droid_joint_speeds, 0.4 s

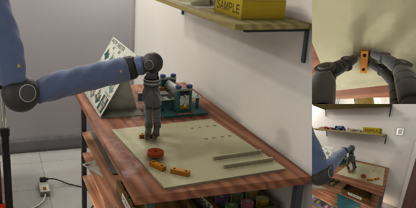R joints -2 16 20 95 60 -108 59, 511 -634 792, 0 0 -100, -74 -67 0, 29, tips 0 -26 177, 15 25 178, -15 25 178. Torso joints 930. Base. Camera -1007 -1558 1464, 82 49 -30, 52 -85 4

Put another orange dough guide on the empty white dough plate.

[0.00, -0.01, 0.00, 0.00, 0.00, 0.01, -0.01, 0.87, 0.000, 0.014, 0.000, 0.000, -0.011, 0.000, 0.000, -0.010, 0.000, 0.000, 0.000, 0.000, 0.000]
